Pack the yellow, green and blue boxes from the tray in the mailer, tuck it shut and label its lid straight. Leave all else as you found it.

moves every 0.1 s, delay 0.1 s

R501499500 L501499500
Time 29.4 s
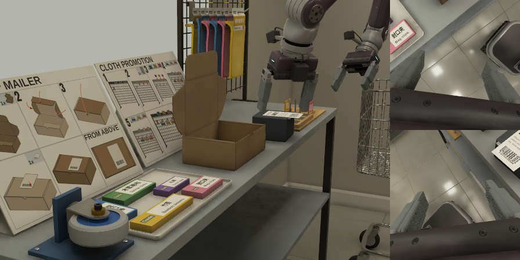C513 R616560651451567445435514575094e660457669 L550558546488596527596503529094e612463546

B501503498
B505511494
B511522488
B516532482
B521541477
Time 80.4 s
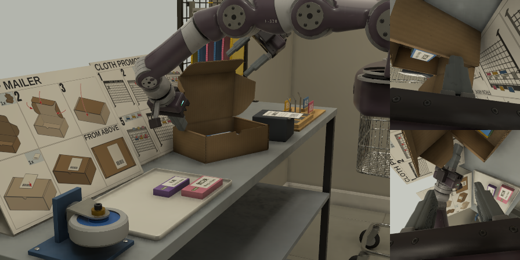C513 R528537605424564491563570466061e616448603 L492582606535572560413500550000e526505548

R529504528481518503500 L505492485500491501500
R530508533479520503500 L506494490501482500500
R529513537477521504500 L507495494501474500500
R526517540476522504500 L508497496500471500500
R523520542477522504500 L510497496500471500500
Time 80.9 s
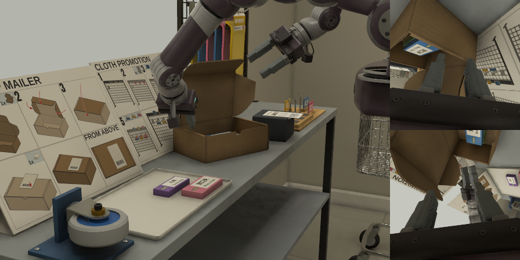C513 R543542621418557495540551424061e617447609 L494579601514571569402499520034e529489543

R520522543477522504500 L510497496500471499500
R517522543477521503500 L510497495500470499500
R513520542479520503500 L510497494501470500500
R511518540481519503500 L510498493501471500500
R508514533484516503500 L510498494501473500500
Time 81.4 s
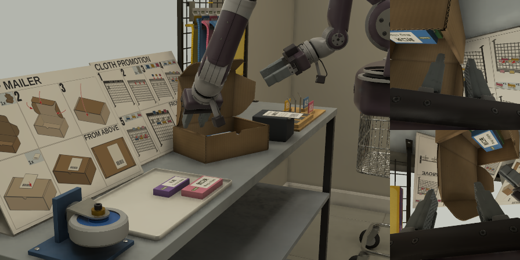C513 R552553644414551505503514401061e613456628 L499578598475570566406500465034e541476544

R505510524488512502500 L508498494500476500500
R503505513494507501500 L504498496500485500500
R501501504
L499499499
hold
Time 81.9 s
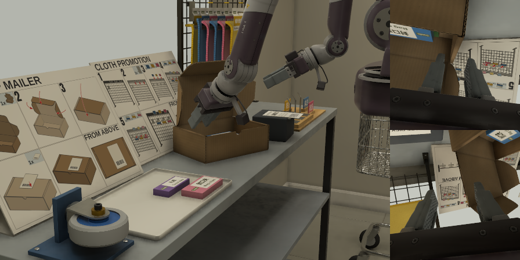C513 R553557653414550509489499401061e612461636 L502578596457571557420500440034e552474546

hold
hold
L498509503
L495519507
L494523509
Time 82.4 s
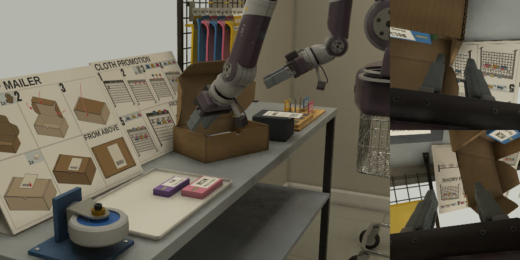C513 R553556653414550510489500401061e612461636 L501581597458571557420500440034e551476547

L494521509
L495518508500500500500
L496514506
L498508503
hold
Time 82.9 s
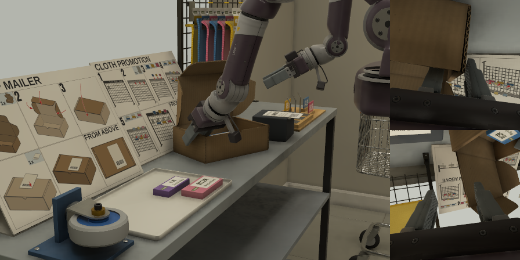C513 R553557653414550510489500401061e612461636 L498591601458571557420500440034e547487551

hold
L501499499500500500495
hold
L501499499500500500495
hold
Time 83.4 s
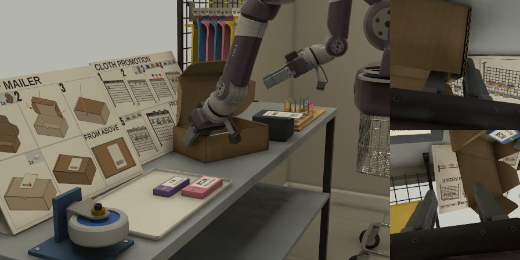C513 R553557653414550510489500401061e612461636 L498591602458571557420500440025e547487552

L501499499501500500495
hold
L500499499500500500495
hold
L500499500500500500495
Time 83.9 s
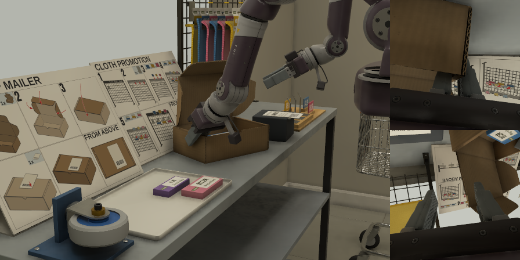C513 R553557653414550510489500401061e612461636 L498591602458571557420500440016e547487551

hold
L501499498500499500500
L505499493500495500496
L509499487500492500496
L511499484500490500505
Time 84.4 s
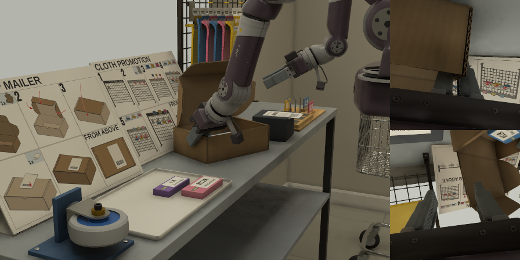C513 R553557653414550510489500401061e612461636 L499591600455571555423500437014e548487551

L511499483500490500500
L511499483500490500500
L511500482500489500500
L511500482500489500500
L511500483500490500500
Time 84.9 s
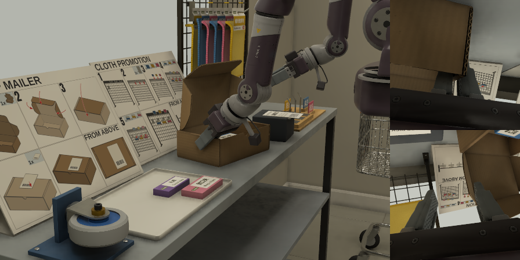C513 R553557653414550510489500401061e612461636 L505591591445571545437500423013e553484551

L511500483500490500500
L511500483500490500500
L511500483500490500500
L510500484500490500500
L506500490
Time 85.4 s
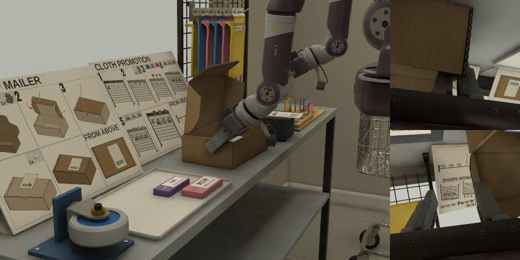C513 R553557653414550510489500401061e612461636 L511591582438571534452500412013e557483552

L502500496500498500500
hold
hold
L501500499499500500521
hold
L500499500500500500500
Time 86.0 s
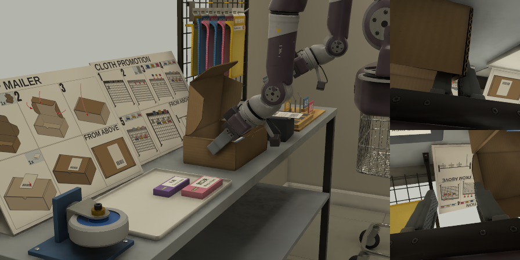C513 R553557653414550510489500401061e612461636 L512591580437571532455500411031e559482553

hold
L501497499
L504488497
L506477496
L505469493501501501500
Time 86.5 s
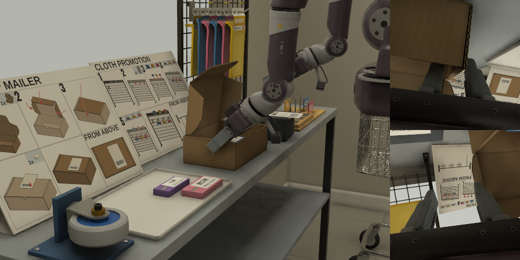C513 R553557653414550510489500401061e612461636 L513588579437571531455500411034e559480552

L500465489502503502500
L487466482504509505500
R499499499 L476468476506515509511
R492502502500501499500 L471470473507517510500
R485504506 L472472472507517510518
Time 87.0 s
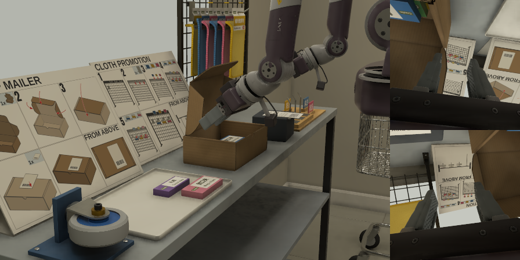C513 R553557653414550510489500401061e612462636 L507571571437562546441501419045e560468538

R482505507500502500500 L476476475506515509500
R483504507 L481481480505511507500
R490502504 L490488488503506504500
hold
hold
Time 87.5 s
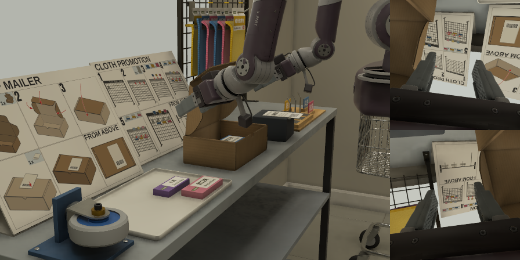C513 R545559656414550511487500401061e607465636 L497561562442550564426500433060e553466521

L501499500
hold
hold
L500500499
hold
hold
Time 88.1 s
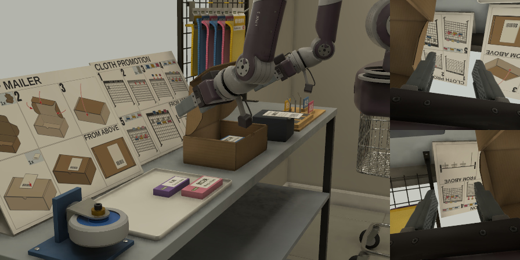C513 R545559656414550511486500401061e607465636 L497561562442550564426500433060e553466521

hold
R489498503 L496499508
R477497505 L491500517
R471498504500499500500 L487500523
R469498502 L486499525
R473498497 L490498524
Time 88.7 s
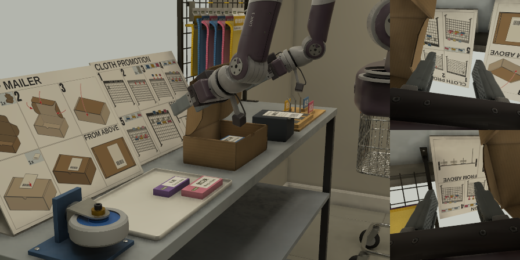C513 R536558658414550511487500401061e603466636 L493562568442550564426500433060e551468525

R479498492 L496497521
R489499485 L503498516
R498499481 L508499511
R501499479 L509499508
R500500480 L508499507
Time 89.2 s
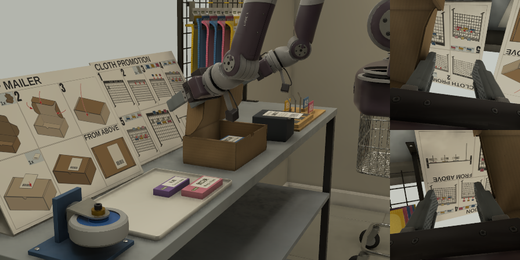C513 R527558653414550511487500401060e598466631 L492561578442551564426500433060e552469532

R499500482 L507499507
R498500485 L507500507
R499500490
hold
L502499501500500500500
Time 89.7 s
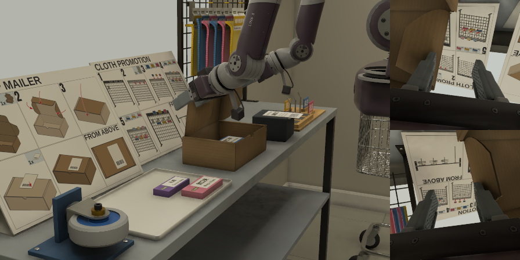C513 R526559645414550511487500401060e596466626 L495562582441550563427500432059e554468534

hold
hold
R507501495 L509501497
R515504491 L516504493
R519506489 L520506491
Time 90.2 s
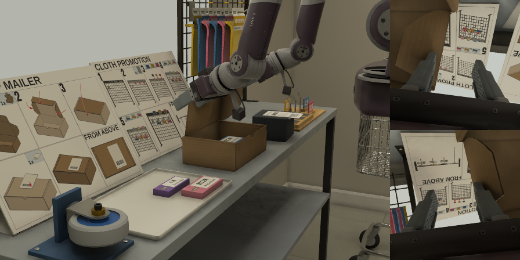C513 R527559644414550511487499401060e596466626 L496562581441550563427500432059e554468534

R519508489 L520507491
R518510490 L518509491
R517512490 L517511492
R516514490 L516513492
R516515491501500499500 L515514492
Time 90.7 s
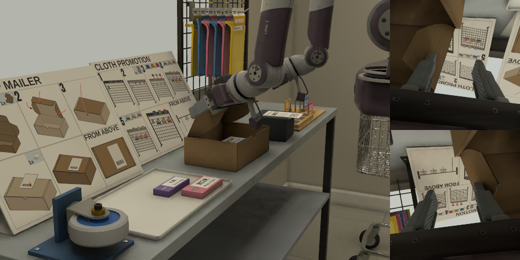C513 R537563640414550511487499401060e598468626 L506566576441550563427500432060e556470533

R515517492 L515516493
R514518492 L514517493
R512518493 L512517494
R510516495 L509516495
R506510497 L506510497
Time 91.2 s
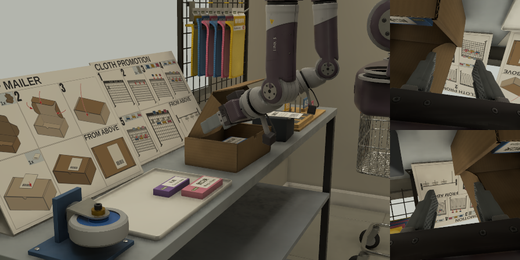C513 R544572636414550512487500401060e596476627 L513575573441550563427500432060e554477533

R503503498
hold
hold
hold
hold
